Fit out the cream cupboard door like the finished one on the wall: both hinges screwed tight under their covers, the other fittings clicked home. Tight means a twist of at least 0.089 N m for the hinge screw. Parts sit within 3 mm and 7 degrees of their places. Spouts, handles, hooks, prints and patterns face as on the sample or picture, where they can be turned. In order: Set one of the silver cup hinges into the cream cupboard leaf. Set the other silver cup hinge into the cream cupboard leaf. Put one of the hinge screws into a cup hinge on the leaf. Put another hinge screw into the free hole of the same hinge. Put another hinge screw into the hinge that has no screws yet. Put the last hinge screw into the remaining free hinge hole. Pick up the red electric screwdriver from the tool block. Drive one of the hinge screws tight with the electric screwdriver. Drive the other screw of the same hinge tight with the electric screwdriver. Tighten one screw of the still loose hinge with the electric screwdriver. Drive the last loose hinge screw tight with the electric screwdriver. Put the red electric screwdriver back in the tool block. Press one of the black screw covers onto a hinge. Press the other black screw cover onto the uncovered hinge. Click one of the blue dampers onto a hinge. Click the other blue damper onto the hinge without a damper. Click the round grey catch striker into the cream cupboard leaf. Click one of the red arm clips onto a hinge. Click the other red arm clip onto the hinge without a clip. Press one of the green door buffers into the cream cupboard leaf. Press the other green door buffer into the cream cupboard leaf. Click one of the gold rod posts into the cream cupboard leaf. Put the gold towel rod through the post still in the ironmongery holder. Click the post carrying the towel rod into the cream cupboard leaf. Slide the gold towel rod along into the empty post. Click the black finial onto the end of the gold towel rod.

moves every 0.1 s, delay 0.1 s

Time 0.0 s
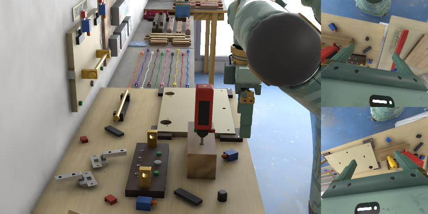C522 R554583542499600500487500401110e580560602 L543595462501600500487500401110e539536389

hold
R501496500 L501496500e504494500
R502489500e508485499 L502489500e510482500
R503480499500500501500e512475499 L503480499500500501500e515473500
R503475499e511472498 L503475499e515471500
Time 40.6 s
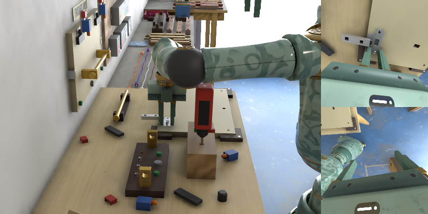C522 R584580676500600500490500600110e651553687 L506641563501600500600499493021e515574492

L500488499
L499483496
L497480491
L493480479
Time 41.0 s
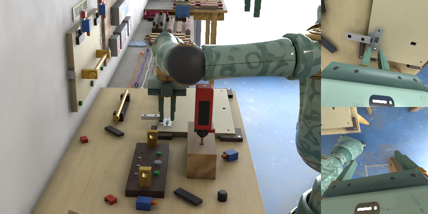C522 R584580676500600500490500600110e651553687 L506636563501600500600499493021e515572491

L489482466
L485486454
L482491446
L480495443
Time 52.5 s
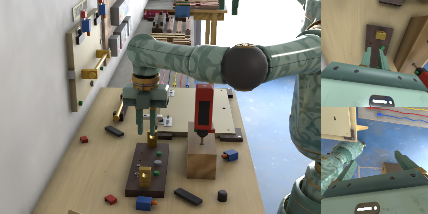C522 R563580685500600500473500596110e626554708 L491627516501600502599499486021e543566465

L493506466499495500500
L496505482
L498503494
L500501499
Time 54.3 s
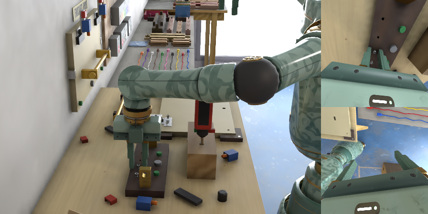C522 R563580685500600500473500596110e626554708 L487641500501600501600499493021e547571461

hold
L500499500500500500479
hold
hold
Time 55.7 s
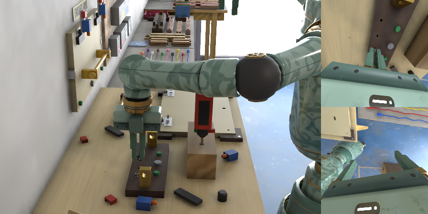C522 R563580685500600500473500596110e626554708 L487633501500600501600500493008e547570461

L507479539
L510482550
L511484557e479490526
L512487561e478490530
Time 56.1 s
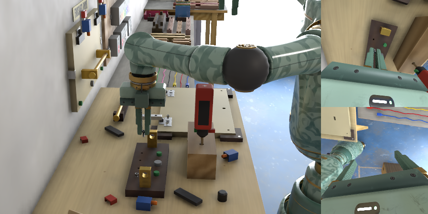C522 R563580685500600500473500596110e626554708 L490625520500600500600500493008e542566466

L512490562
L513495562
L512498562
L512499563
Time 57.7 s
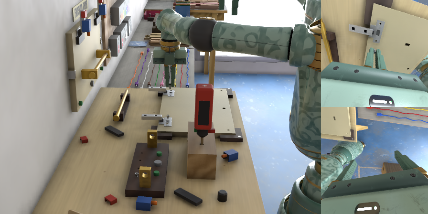C522 R563580685500600500473500596110e626553708 L510631622502600499600498493008e531570553

L499505505
hold
hold
L500500500
hold
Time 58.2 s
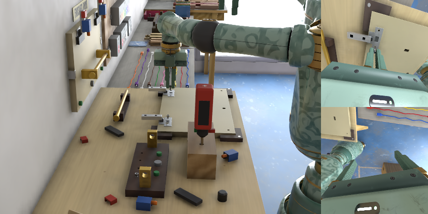C522 R563580685500600500473500596110e626553708 L510634626501600500600499493008e533572557

hold
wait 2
L501501499500499500500
L501504499
L501509499500499500500
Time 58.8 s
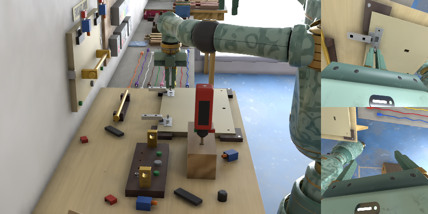C522 R563580685500600500473500596110e626553708 L510634626501600500600499493008e533573557

L501512499500499500500
L501511499
L501508500
L500505500
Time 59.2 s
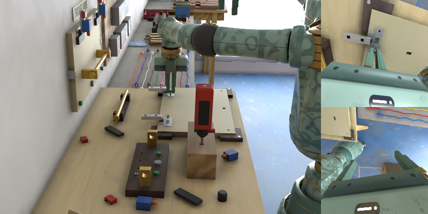C522 R563580685500600500473500596110e626553708 L511639626501600500600499495008e533575557

L500502500
hold
hold
L500499500500500500513
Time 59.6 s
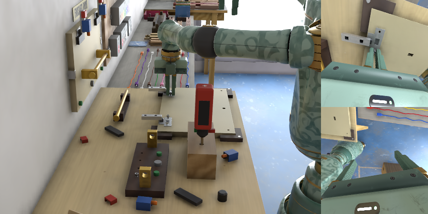C522 R563580685500600500473500596110e626553708 L510641626501600500600499495008e534576558

hold
hold
hold
L501499499
L501498499
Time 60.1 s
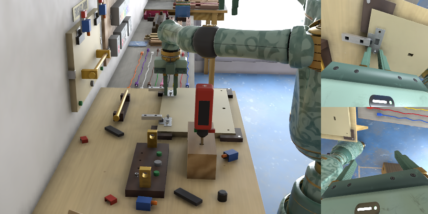C522 R563580685500600500473500596110e626553708 L510641626501600500600499495021e534576558

L500494500
L500489500
L500485496
L499482490
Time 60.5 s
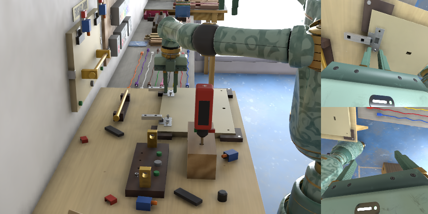C522 R563580685500600500473500596110e626553708 L510638626501600500600499495021e534575557

L496482479
L494485463
L492487449e479494446
L490489440
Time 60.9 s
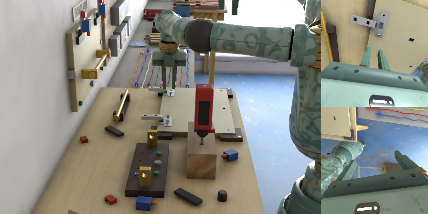C522 R563580685500600500473500596110e626553708 L508630614501600500600499495021e528570546

L489492435
L489494433
L489496433
L489498433
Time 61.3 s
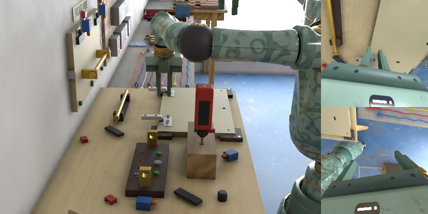C522 R563580685500600500473500596110e626554708 L503627586500600501600500495021e523567519

L489499433
L489500432
L489501432
L488500433
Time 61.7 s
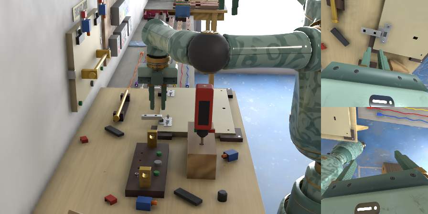C522 R563580685500600500473500596110e626554708 L499627560500600501600500495021e527566493

L488500433
L489500433
L489500433499501500500
L489501433
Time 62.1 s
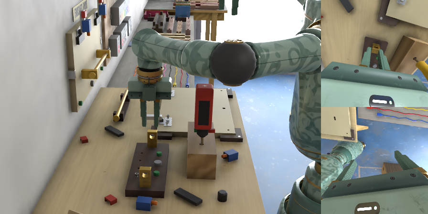C522 R563580685500600500473500596110e626554708 L493627527501600501600499495021e537566472

L489502434
L489502436
L490503445
L493505459
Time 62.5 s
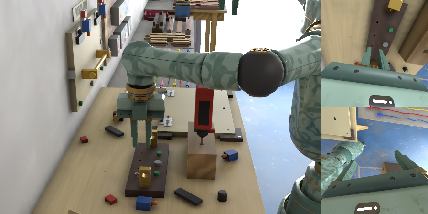C522 R563580685500600500473500596110e626554708 L488628500501600501600499494021e548567460

L496506474
L498504488
L499502496
L500501499500500500500
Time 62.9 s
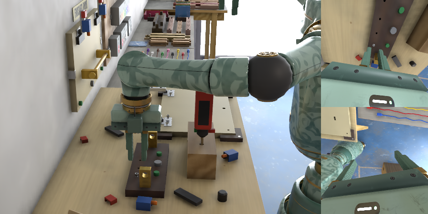C522 R563580685500600500473500596110e626554708 L487630490501600501600500494021e551568457

hold
hold
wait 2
L500502501
L500506501
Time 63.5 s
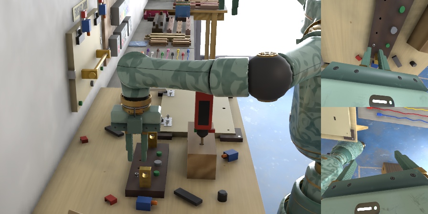C522 R563580685500600500473500596110e626554708 L486630490501600501600499494021e551568457

L500513501
L499519501
L499519500
L500517500
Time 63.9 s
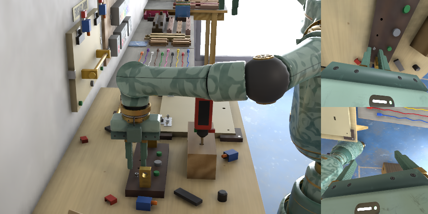C522 R563580685500600500473500596110e626554708 L486637490501600501600499494021e550570458

L501511500
L500505500
L500502500
hold
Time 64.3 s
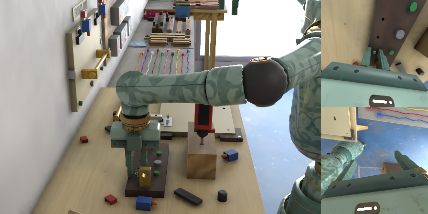C522 R563580685500600500473500596110e626554708 L486641491501600501600499494021e550571458

hold
L501499499500500500479
hold
hold
hold
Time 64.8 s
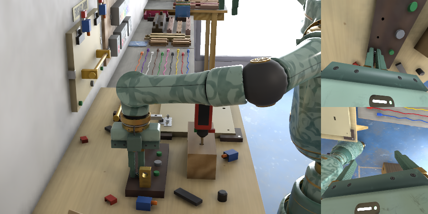C522 R563580685500600500473500596110e626554708 L486641490501600501600499494008e550571458

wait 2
L500498500
L500496500
L500491500
L500485500
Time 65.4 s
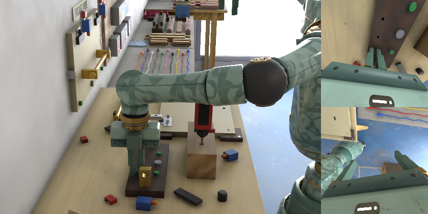C522 R563580685500600500473500596110e626554708 L486640490501600501600499494008e550571458

L500479501
L498474501
L492468503
L486462505
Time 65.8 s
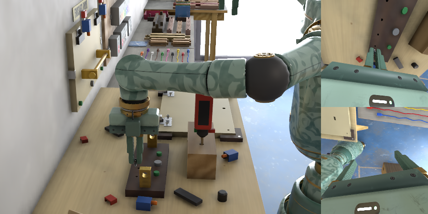C522 R563580685500600500473500596110e626554708 L485632491501600501600500494008e550569458

L481459507
L479459508
L483469507
L488481504
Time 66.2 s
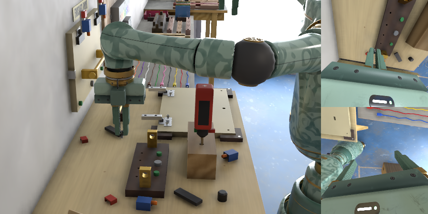C522 R563580685500600500473500596110e626554708 L477613494501600501600499494008e544563464

L493492501
hold
L500501500
hold
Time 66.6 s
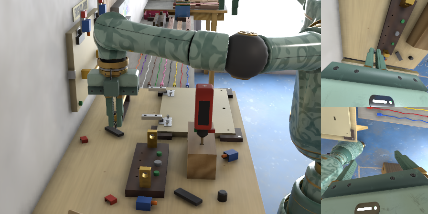C522 R563580685500600500473500596110e626554708 L474610495501600501600499494008e541560468

hold
hold
B500497502
B500487508
B500474517
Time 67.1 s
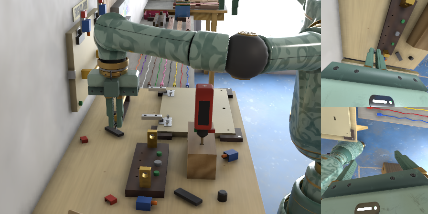C522 R563580685500600500473500596110e626554708 L474610495501600501600499494008e542561468

B500462525
B500454530
B500449532
B501449533
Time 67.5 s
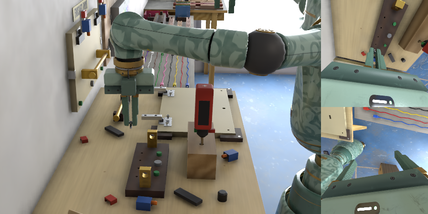C522 R560580694500600500466500594110e621554721 L485610498501600501600499501008e554561476

B501454531
B500462525
B500472518
B500485510
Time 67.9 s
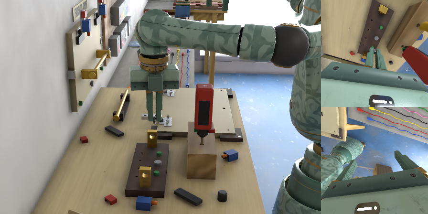C522 R554580706500600500458500591110e613554738 L498610504500600501600499510008e568561487

hold
hold
hold
hold
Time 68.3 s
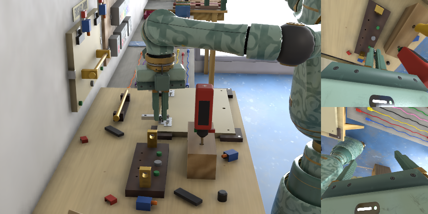C522 R553580708500600500456500590110e612554741 L500610504501600501599499512008e571561490

hold
L501500503
L501501509
L502503523500501500500
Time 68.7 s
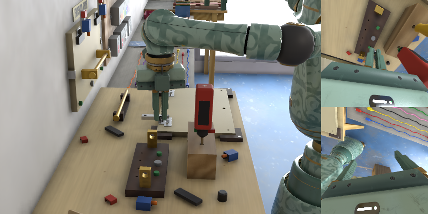C522 R553580708500600500456500590110e612554741 L500610505501600501599499512008e571561490

L504506539500502500500
L505508553500502500500
L506509562501502500500
L506510566501503500500
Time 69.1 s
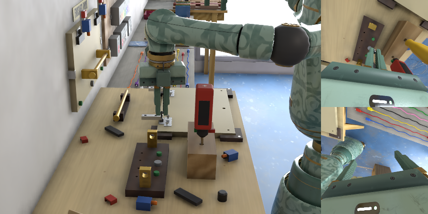C522 R553580708500600500456500590110e612554741 L501613521501600500600499510008e568561492

L506510567501503500500
L506510567500503500500
L506510567500503500500
L506510568501502500500
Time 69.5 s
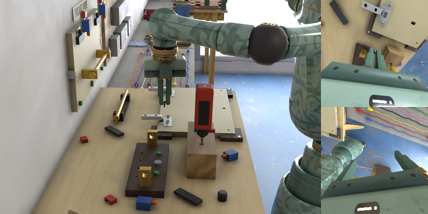C522 R553580708500600500456500590110e612554741 L504617550501600500600499505008e559563502

L506510568501502500500
L506510567501503500500
L506510567501503500500
L506510567501503501500
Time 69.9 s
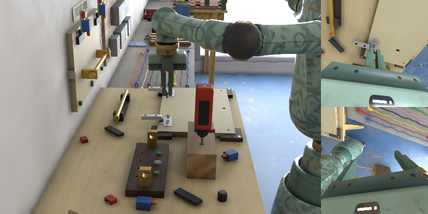C522 R553580708500600500456500590110e612554741 L506622579502600500600498502008e548566520

L505510567500503501500
L505510566
L506510566501502500500
L505510565501503501500
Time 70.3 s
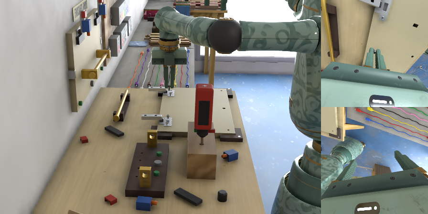C522 R553580708500600500456500590110e612554741 L509627609502600499600498498008e542569545

L505511561501503501500
L504511549500502501500
L502510534
L500507518501501501500
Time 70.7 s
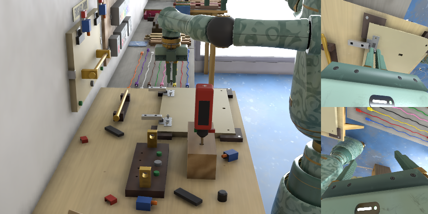C522 R553580708500600500456500590110e612554741 L511632635502600500600498494008e545572571

L499503506
L499501500
hold
hold
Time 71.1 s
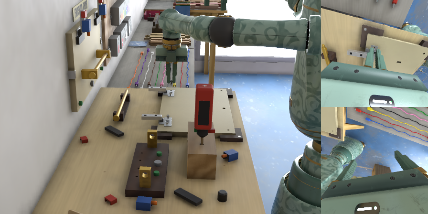C522 R553580708500600500456500590110e612554741 L511634640501600500600499493008e547573577

hold
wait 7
L500501499
L500504499
L501509499
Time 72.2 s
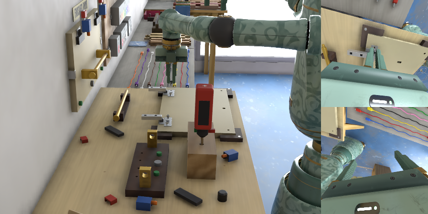C522 R553580708500600500456500590110e612554741 L511634640501600500600499493008e547574577

L501512499
L501511499
L500508499
L500505499
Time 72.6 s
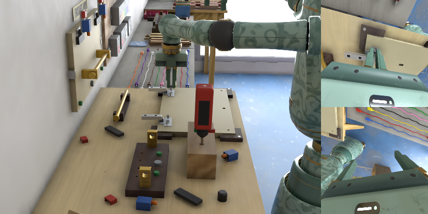C522 R553580708500600500456500590110e612554741 L511639639501600500600499493008e547576577

L501503500
hold
hold
L500500500500500500513
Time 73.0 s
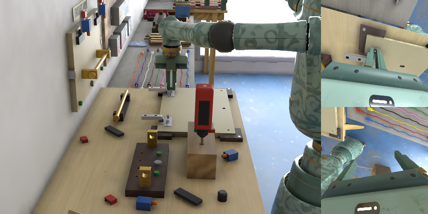C522 R553580708500600500456500590110e612554741 L511641639501600500600499493008e547577577

L500499500
L500498500
L501496500
L501492500
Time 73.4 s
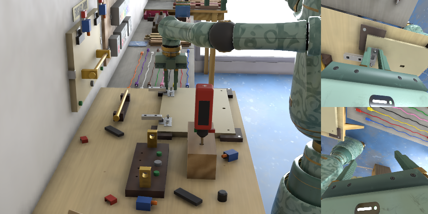C522 R553580708500600500456500590110e612554741 L511640639502600500600498493021e547577577

L501487499
L501481496
L501476491500500500503
L502470481e492485475
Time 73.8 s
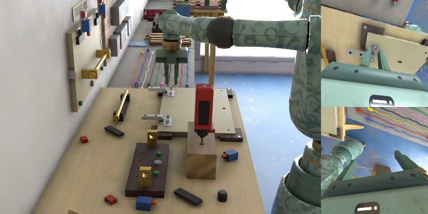C522 R553580708500600500456500590110e612554741 L511634638501600500600499493021e546574575

L504465469500499500507e490483463
L505461460
L506459454500500500508
L507459452
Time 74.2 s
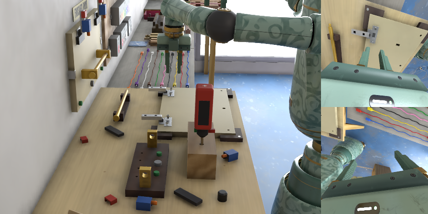C522 R553580708500600500456500590110e612554741 L512620626501600501600499494028e543566560

L507461450499500499504
L506468446
L507475443499500499505
L508481440
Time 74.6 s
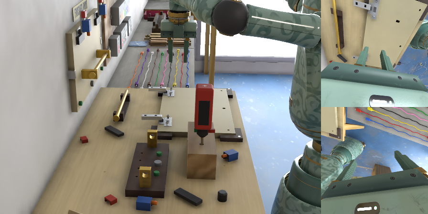C522 R553580708500600500456500590110e612554741 L516603601500600500600500494041e545555538

L508485438500500499505
L508487437
L508487437499500499504
L509487437
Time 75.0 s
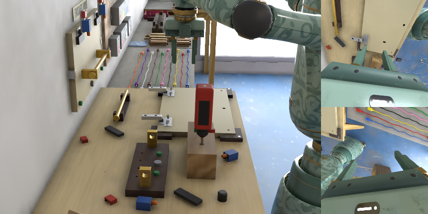C522 R553580708500600500456500590110e612554741 L519596575500600501600500494050e553552514

L509488437499500499505
L508488436
L508487436499500500505
L508487437
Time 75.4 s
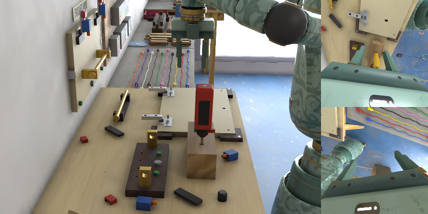C522 R553580708500600500456500590110e612554741 L522591547501600501600499494060e568551495

L508488437499500499504
L507489439
L507491443
L506495455
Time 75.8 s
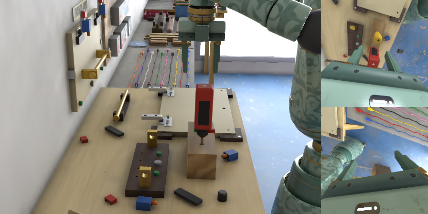C522 R553580708500600500456500590110e612554741 L526586521501600501600499494064e582552484

L504499468
L502501482
L501502492499499500503
hold
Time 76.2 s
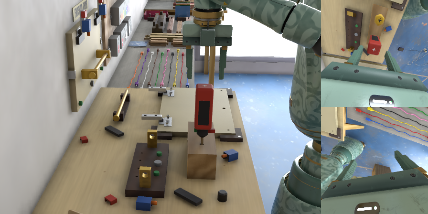C522 R553580708500600500456500590110e612554741 L527586509501600500600499494064e589555480

L500500500500500500500
hold
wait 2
L500501500
L500503499
